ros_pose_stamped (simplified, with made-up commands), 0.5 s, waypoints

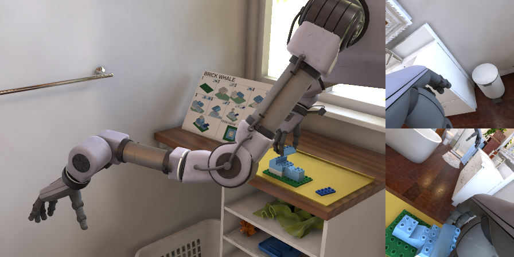R 267 -402 106, 0 -1 -100, 47 88 0, 57, tips 14 10 125, 24 82 125, 5 82 125, -12 41 57, -27 39 53. L 593 425 154, 0 0 -100, -100 0 0, 96, tips 15 12 123, 26 -105 124, 5 -106 125, -16 -106 122, -40 -102 103. Base. Camera -148 1189 758, 43 -84 -34, -89 -46 1
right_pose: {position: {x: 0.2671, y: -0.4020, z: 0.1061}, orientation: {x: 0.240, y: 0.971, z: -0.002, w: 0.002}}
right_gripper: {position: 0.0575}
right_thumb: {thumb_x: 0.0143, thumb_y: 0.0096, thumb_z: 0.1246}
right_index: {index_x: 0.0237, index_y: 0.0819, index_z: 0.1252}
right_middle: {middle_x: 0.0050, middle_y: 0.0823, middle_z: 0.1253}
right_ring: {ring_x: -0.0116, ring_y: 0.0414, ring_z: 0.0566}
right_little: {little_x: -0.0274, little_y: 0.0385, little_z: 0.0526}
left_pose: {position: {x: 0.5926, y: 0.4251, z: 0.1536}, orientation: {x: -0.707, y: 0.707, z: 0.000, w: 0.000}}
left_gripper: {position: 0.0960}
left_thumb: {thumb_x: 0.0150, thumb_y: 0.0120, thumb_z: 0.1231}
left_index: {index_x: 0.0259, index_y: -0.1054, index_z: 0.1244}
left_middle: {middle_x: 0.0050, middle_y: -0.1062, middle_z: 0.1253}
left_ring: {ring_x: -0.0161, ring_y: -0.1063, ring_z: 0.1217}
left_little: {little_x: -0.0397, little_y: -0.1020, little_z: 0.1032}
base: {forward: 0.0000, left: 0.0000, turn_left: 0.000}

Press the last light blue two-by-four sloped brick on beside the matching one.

right_pose: {position: {x: 0.2646, y: -0.3881, z: 0.1007}, orientation: {x: 0.207, y: 0.978, z: 0.001, w: -0.001}}
right_gripper: {position: 0.0427}
right_thumb: {thumb_x: 0.0173, thumb_y: 0.0438, thumb_z: 0.1175}
right_index: {index_x: 0.0217, index_y: 0.0636, index_z: 0.1223}
right_middle: {middle_x: 0.0050, middle_y: 0.0639, middle_z: 0.1205}
right_ring: {ring_x: -0.0116, ring_y: 0.0424, ring_z: 0.0558}
right_little: {little_x: -0.0273, little_y: 0.0394, little_z: 0.0517}
left_pose: {position: {x: 0.5927, y: 0.4247, z: 0.1534}, orientation: {x: -0.707, y: 0.707, z: 0.000, w: 0.000}}
